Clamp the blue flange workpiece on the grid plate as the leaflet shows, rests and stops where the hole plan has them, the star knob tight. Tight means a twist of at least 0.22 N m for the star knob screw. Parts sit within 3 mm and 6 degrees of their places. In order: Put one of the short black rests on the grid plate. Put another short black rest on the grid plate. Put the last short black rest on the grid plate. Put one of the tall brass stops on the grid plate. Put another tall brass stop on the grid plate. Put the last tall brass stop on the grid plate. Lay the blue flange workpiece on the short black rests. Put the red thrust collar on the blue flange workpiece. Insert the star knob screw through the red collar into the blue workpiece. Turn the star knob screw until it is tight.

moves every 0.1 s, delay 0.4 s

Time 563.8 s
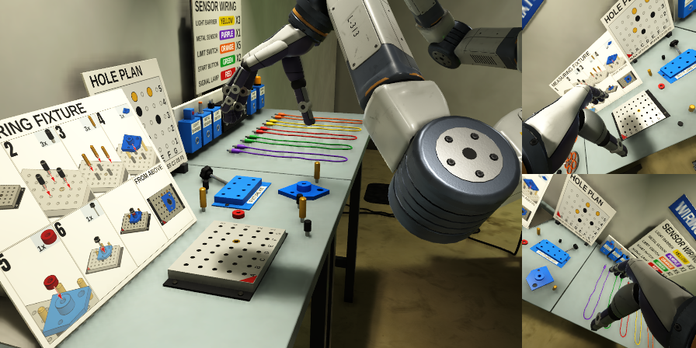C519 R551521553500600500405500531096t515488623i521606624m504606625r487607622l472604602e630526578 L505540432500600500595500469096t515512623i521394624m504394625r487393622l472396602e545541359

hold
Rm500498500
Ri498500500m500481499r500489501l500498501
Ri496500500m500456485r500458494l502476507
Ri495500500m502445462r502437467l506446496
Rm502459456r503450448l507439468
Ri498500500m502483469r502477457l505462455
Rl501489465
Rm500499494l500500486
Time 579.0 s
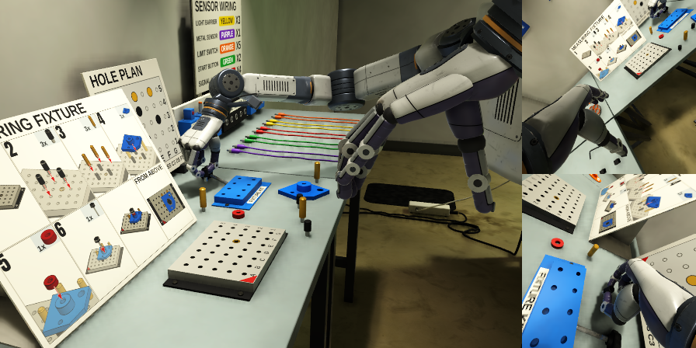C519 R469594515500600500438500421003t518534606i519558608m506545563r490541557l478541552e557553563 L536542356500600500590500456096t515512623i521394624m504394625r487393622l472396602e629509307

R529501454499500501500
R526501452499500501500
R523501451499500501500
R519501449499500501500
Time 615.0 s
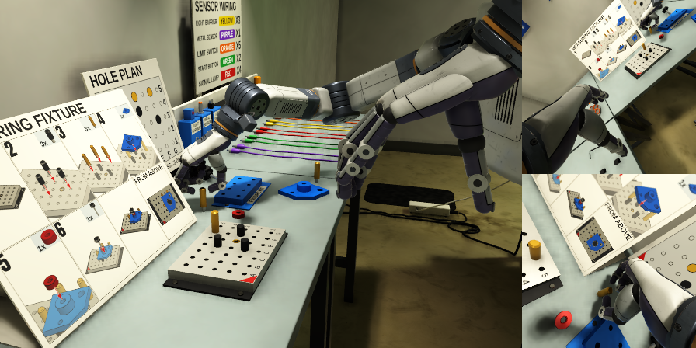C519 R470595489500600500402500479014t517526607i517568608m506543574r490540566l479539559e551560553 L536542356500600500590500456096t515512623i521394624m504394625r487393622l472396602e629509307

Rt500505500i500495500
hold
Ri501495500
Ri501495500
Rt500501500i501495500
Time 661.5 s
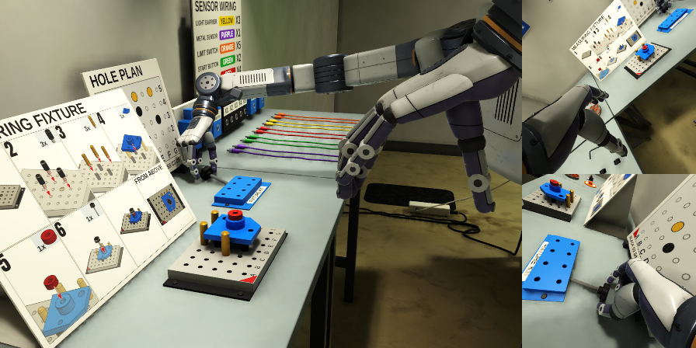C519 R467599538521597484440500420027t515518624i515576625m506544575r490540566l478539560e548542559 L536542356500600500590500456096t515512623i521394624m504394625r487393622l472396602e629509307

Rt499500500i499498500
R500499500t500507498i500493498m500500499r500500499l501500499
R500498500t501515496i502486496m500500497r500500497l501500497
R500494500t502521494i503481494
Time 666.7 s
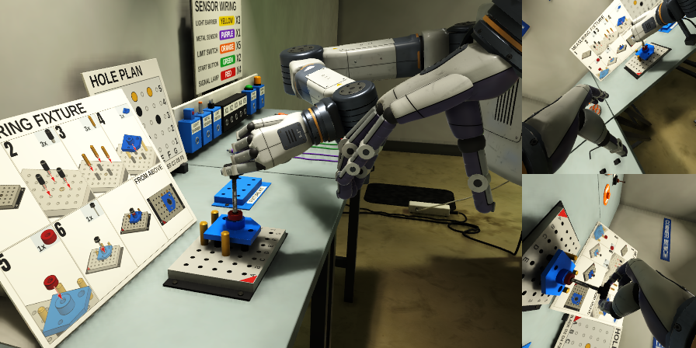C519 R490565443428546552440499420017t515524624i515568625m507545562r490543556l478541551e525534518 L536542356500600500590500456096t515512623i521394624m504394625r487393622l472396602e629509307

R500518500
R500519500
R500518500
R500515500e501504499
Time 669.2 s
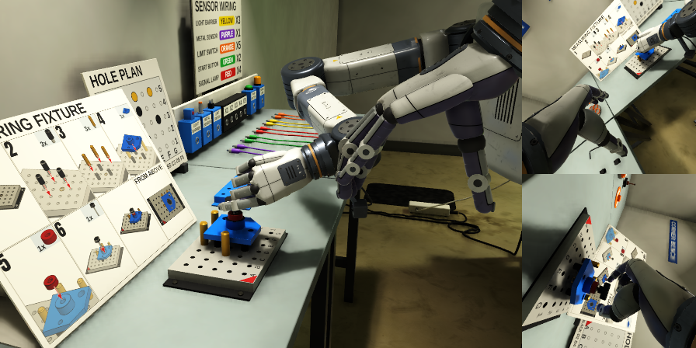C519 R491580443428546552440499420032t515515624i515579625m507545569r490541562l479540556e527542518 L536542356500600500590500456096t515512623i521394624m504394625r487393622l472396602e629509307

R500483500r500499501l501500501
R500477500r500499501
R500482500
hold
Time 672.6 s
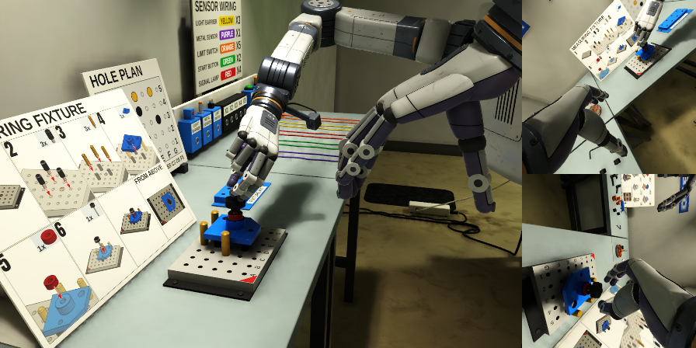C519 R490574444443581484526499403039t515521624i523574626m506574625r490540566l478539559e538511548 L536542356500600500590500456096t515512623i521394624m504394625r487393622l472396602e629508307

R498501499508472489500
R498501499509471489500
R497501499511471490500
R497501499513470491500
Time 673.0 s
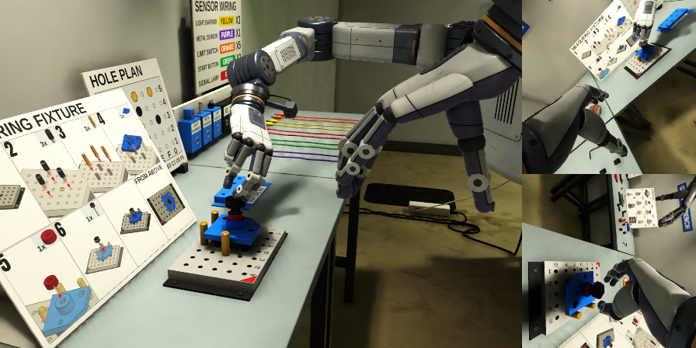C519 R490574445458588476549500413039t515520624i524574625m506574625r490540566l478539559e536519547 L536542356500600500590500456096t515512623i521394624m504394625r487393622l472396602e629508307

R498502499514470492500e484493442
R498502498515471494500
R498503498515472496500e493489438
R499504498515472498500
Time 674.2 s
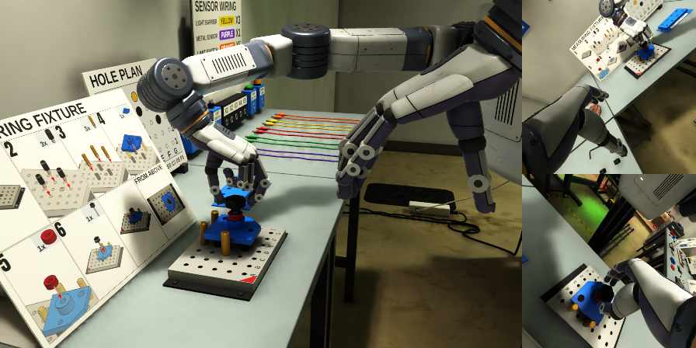C519 R490579444501600500600499494039t515520624i524574625m506574625r490540566l478539559e523522495 L536542356500600500590500456096t515512623i521394624m504394625r487393622l472396602e629509307

hold
Rt500504500i500496500m500496500
R499500500500501500500
Rt500504500i500496500m500496500
R500500500500502500500t500504500i500496500m500496500
R500500500500503500500t500499500i500496500m500501500
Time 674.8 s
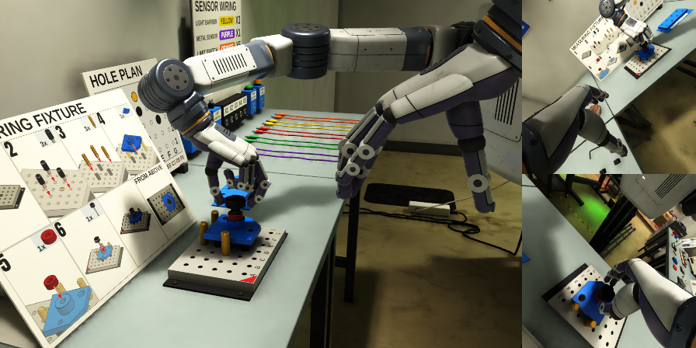C519 R490579444500600500600500495039t515520624i524574625m506574625r490540566l478539559e523522495 L536542356500600500590500456096t515512623i521394624m504394625r487393622l472396602e629509307

R500500500500506500500i500496500m500501500
R500500500500513500500t500503500i500499500m500498500
R500500500500522500500t501510498i499497499m500494499r500500498l501500498e498499522
R500501500500537500500t501511498r500500497
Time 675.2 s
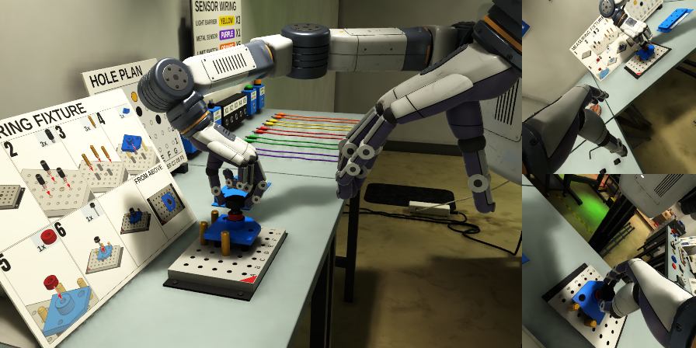C519 R490579444500600500600500493031t515523624i524568625m506570625r490540566l478539559e523522495 L536542356500600500590500456096t515512623i521394624m504394625r487393622l472396602e629509307

R500501500500550500500t502511497i499495498m500494498l501500497e503495555 Le500498501
R500500500499557500500t501512498i499493499r500500497
R500500500499558500500t501513497i499492498m500493497r500500497l501500498e511490560
R500500499499557500500t501515496m500492497r500500497l500500498 Le499503499
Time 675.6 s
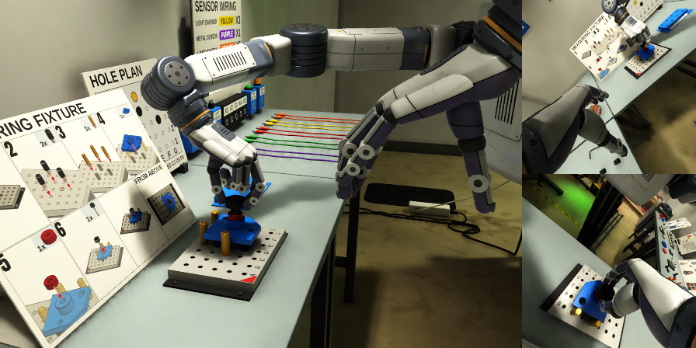C519 R490579444500600501595501469030t515524624i524568625m506570625r490540565l479539558e523522500 L536542356500600500590501456096t515512623i521394624m504394625r487393622l472396602e629508307

R499500499499555501500t502516496i499491497r500500497l500500498e514474540
R499500499499549501500i499492498l500500498
R499500499499542501500r500501497l500501498
R499500499499538500500e509456498
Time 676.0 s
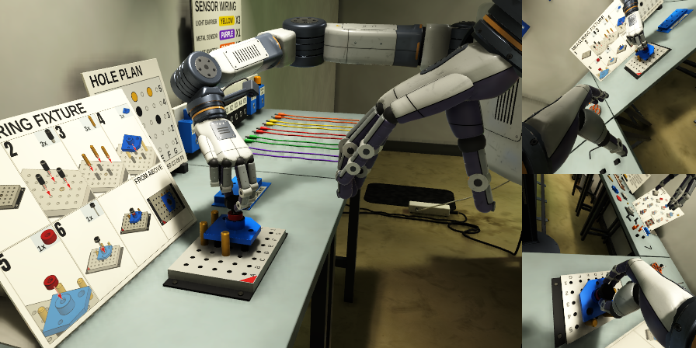C519 R490579444501600501543501410028t515525624i524567625m506569625r490540561l479539556e526520523 L536542356500600500590500456096t515512623i521394624m504394625r487393622l472396602e629507307

R499500499499531500500
R499500499500523500500t501516496r499501499l500501498
R499500499500517500500e506464478
R499500499500515500500
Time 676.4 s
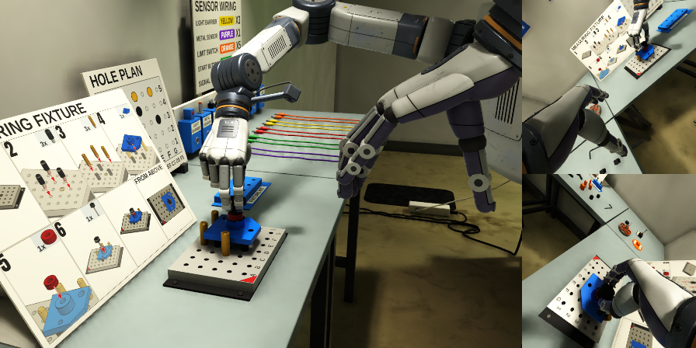C519 R490579444500600501477501403028t515525624i524567625m507569625r490540558l479540553e531508535 L536542356500600500590500456096t515512623i521394624m504394625r487393622l472396602e629508307

R499500499500516500500r500502499e511456459
R499500500500516500500e512459455
R499500500500516500500e509475470
R499501500500519499500e500500498
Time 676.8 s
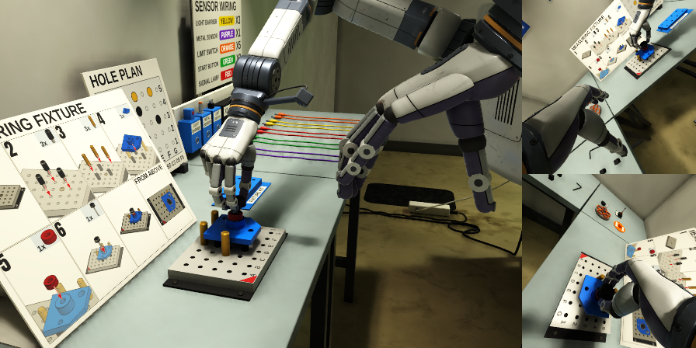C519 R490579444500600500448500415028t515525624i524567625m507569625r490541557l478541551e534491529 L536542356500600500590500456096t515512623i521394624m504394625r487393622l472396602e629509307

R498501500500528499500e492518514
R498500501500537500500
R498500500500545501500
R498500499501550501500e487518482
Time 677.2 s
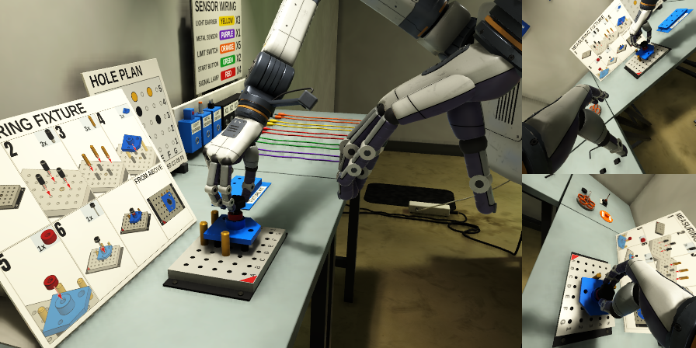C519 R490579444500600500430500429028t514525624i524567625m507569625r490543556l478541551e538476514 L536542356500600500590500456096t515512623i521394624m504394625r487393622l472396602e629508307

R498500500500555500500e480537485
R497500501500558500500e477552485
R497500502500559500500e482545473
R498500502501559499500
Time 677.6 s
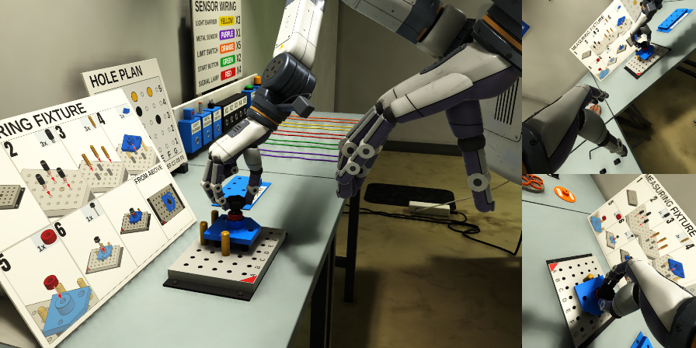C519 R490579444500600500403500476028t515525624i524567625m507569625r490543556l478541551e535482515 L536542356500600500590500456096t515512623i521394624m504394625r487393622l472396602e629509307

R499501502501559499500t503518496i498494499m500495499e495519457
R500501502501559499500e499514457
R500500502501551499500
R500500501501528499500
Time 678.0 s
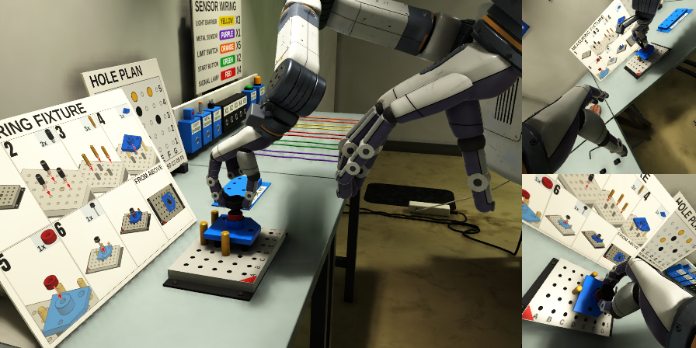C519 R489579444500600499416500555028t514523624i524566625m506567624r490543556l478541551e527498508 L536542356500600500590500456096t515512623i521394624m504394625r487393622l472396602e629509307

R500501501500510500500
hold
hold
R500501501500498499500t503515496i499494498
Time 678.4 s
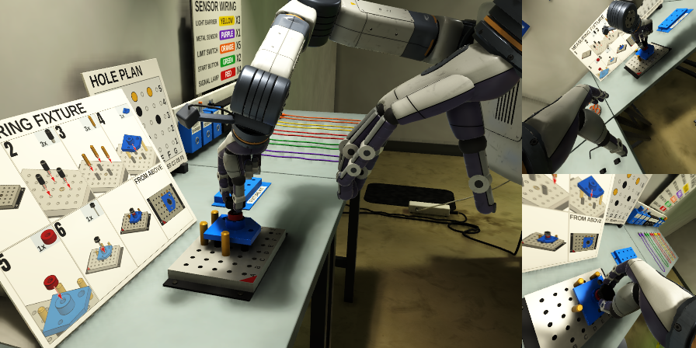C519 R489579444500600500476500597028t514524624i523566625m506568625r490543556l478541551e525505492 L536542356500600500590500456096t515512623i521394624m504394625r487393622l472396602e629509307

R500501501500494499500t501506499i500498499m500498499
R499500501500484499500t500499500i500501500m500501500
R499500501500471499500t499497500i500503500m500503500e501487515
R500501500500457499500t499496500i500505500m500505500
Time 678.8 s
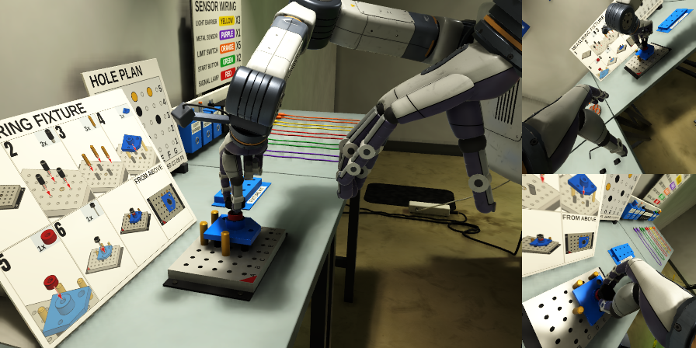C519 R489579444499600500479500598028t515524624i523566626m506568625r490543556l478541551e525506491 L536542356500600500590500456096t515512623i521394624m504394625r487393622l472396602e629508307

R501501500500446499500t499496500i500507500r500499504l500500502e503481537
R501500500500440499500l500499503
R502500500499440499500t500500499r500498507l501498506e506488549
R502500499499440499500t500501500r500500504l500499504
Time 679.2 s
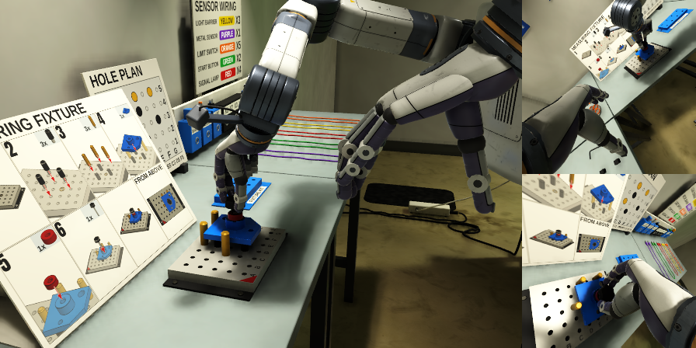C519 R489579444499600500451499587034t515520624i523568625m506570625r490543556l478541551e526503494 L536542356500600500590500456096t515512623i521394624m504394625r487393622l472396602e629509307

R502500499499439500500t500502500r500501503e510497552
R501500500499442500500r500500502l500500502
R502500500500446500500e510499535
R501500500499454500500e509494521
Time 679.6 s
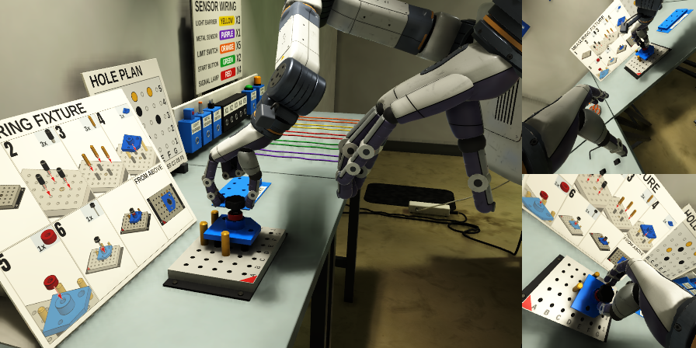C519 R489580444500600500402500522041t515518624i523574625m506574625r490541562l479540555e527497511 L536542356500600500590501456096t515512623i521394624m504394625r487393622l472396602e629509307

R500499500499463500500r500499501l501500501
R499499499499469500500l501500501
R499499499499471500500r500499501e499521516
R500500500499471500500l500500501
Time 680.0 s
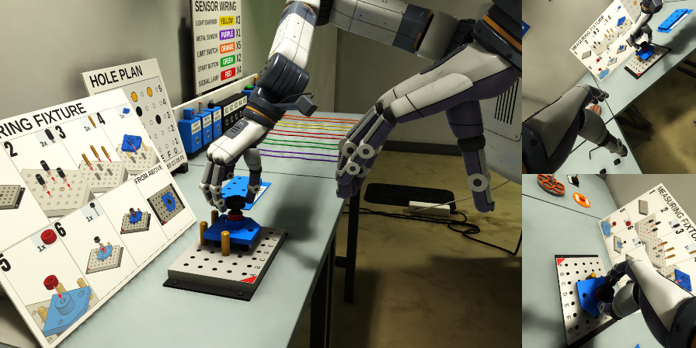C519 R490580444500600501417501445039t515520624i523574625m506574625r490541564l478539558e531497528 L536542356500600500590500456096t515512623i521394624m504394625r487393622l472396602e629509307

R500501502499470500500r500500501
R500500501499469500500
R500500500500468500500
R500500500500462500500
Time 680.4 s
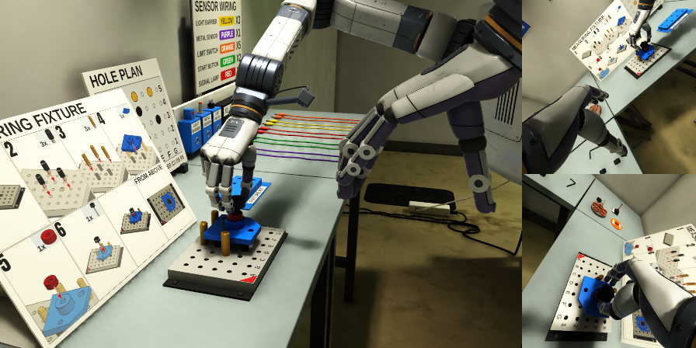C519 R490579443500600501450501414039t515520624i523574625m506574625r490540565l479539559e533499533 L536542356500600500590501456096t515512623i521394624m504394625r487393622l472396602e629509307

R500501500500454500500
R500501501500447500500e486522463
R500501501500442500500
R500500500500440500500e487507440
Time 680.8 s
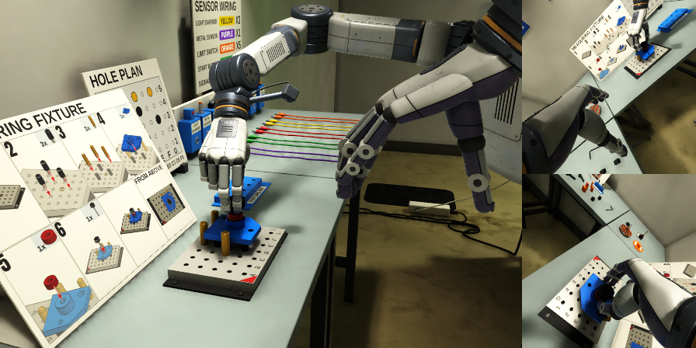C519 R490579444500600500493500400039t515520624i523574625m506574625r490540566l479539560e531513537 L536542356500600500590500456096t515512623i521394624m504394625r487393622l472396602e629508307

R500500499501440500500
R500500500501440501500
R500501500501439501500e501495436
R499500501502450501500
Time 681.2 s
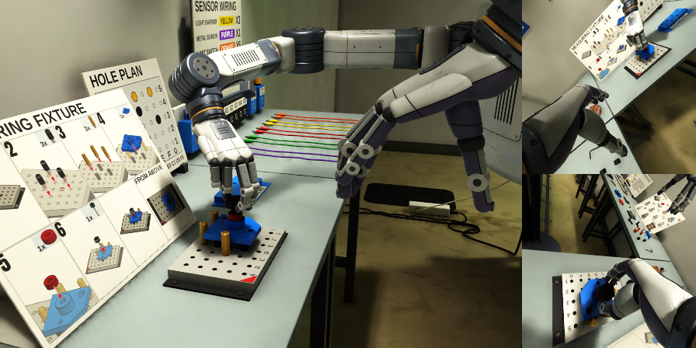C519 R490580445500600499564499423039t515520624i523574625m506574625r490540566l479539560e526524523 L536542356500600500590500456096t515512623i521394624m504394625r487393622l472396602e629509307

R499498500502473501500
hold
hold
hold
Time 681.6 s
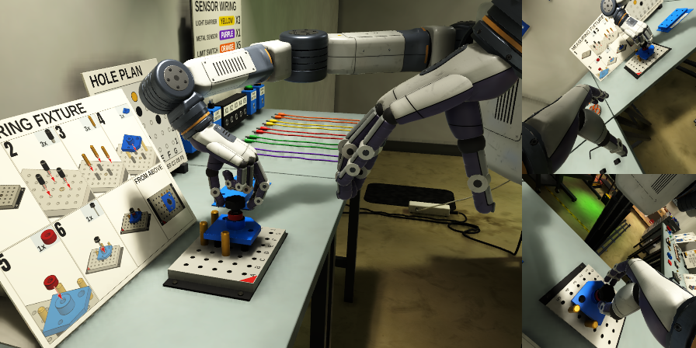C519 R490580444501600498600499498039t515520624i523574625m506574625r490540566l479539560e523524498 L536542356500600500590500456096t515512623i521394624m504394625r487393622l472396602e629508307

Rt500505500i500495500m500495500
R499500499
R499500500500501500500i500495500m500495500
R500500500500502500500t500499500i500495500m500495500
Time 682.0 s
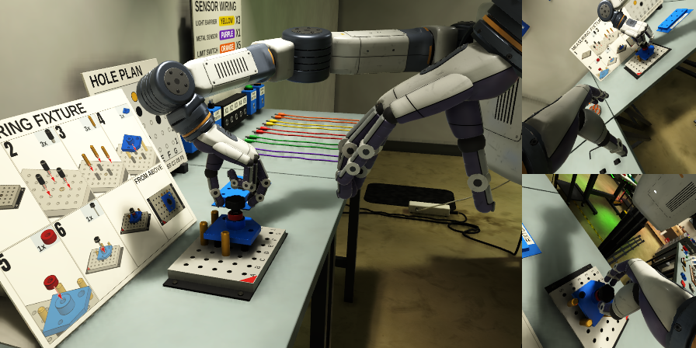C519 R490579445500600500599500512039t515520624i523574625m506574625r490540566l479539560e524523491 L536542356500600500590500456096t515512623i521394624m504394625r487393622l472396602e629509307

R500500500500503500500i500495500m500500499
R500500500500505500500t500502500i500499500m500499500
R500500500500513500500t501509499i500497499m500496499r500500499l500500499
R500501500500522500500t501514497i499495498m500493498r500500497l500500497
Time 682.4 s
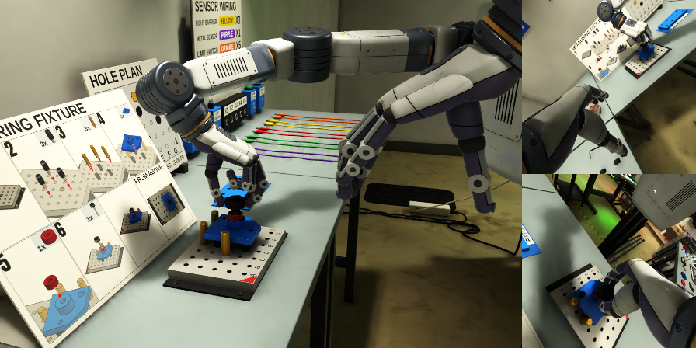C519 R490579444500600500599500511032t515523625i524569625m506570626r490540566l479539560e524523491 L536542356500600500590500456096t515512623i521394624m504394625r487393622l472396602e629509307

R500501501500538500500l501500497e497500537
R500500500500552500500t501513497i499494498m499492497r500500497 Le499501500
R500500500500559500500i499493499r500500497l501501498
R500500499499561500500t501514497i499492499m500491498l500500498e509497568
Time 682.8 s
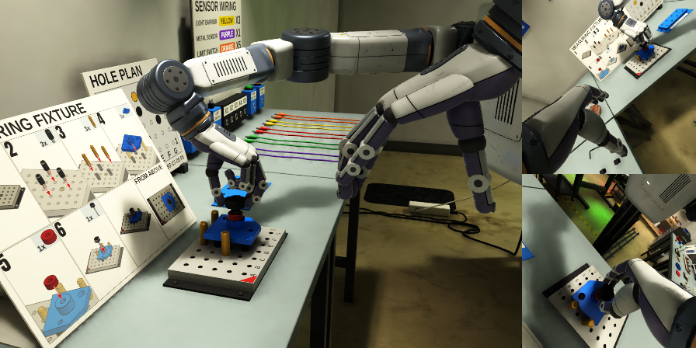C519 R490579444500600500600500497030t515523625i524567625m506569626r490540566l479539559e523524493 L536542356500600500590500456096t515512623i521394624m504394625r487393622l472396602e629509307

R499500499499562501500t502516496i499492498m500490497r500500497l500500498
R499500499499561501500t501517496i499492498r500500497l500500498
R499500500499553500500l500501498e514478539
R498500500499545500500r500501497l500501498
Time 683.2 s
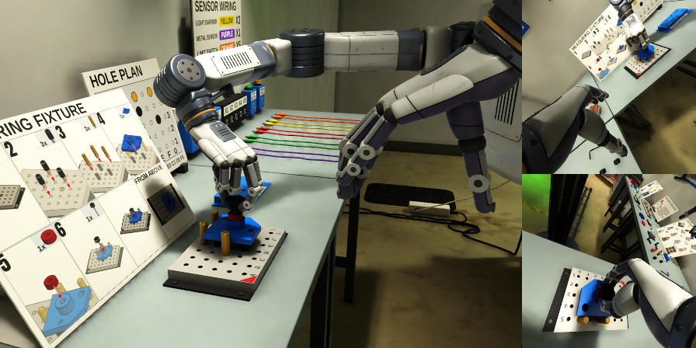C519 R490580444500600501573501431028t515524624i524567625m506569625r490540562l479540556e524525513 L536542356500600500590500456096t515512623i521394624m504394625r487393622l472396602e629509307

R498500499499541501500e509459511
R498500500499536501500
R498500500500531500500t501516496i499493498m500492497r499501499l500501499
R498500500500528500500t501514497i499494499
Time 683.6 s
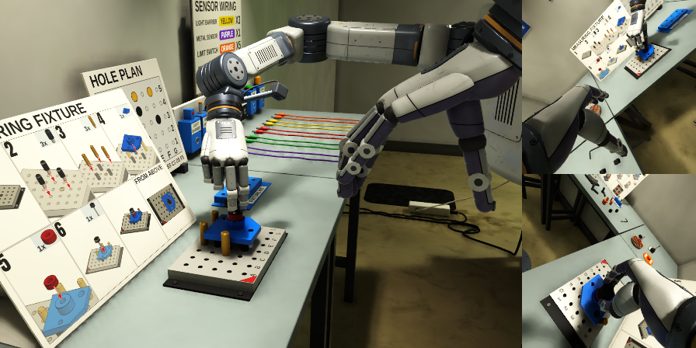C519 R490580444501600501500501400028t515524624i524567625m506568625r490540559l479540553e529519534 L536542356500600500590501456096t515512623i521394624m504394625r487393622l472396602e629509307

R499500500500528500500t501513497i499495499m499493498r500501499l500501499e503471485
R499501500501530500500t500515497i499494499r500502499e500492493
R499501501501535500500t500513497i499495498e496507495
R498500501500538500500
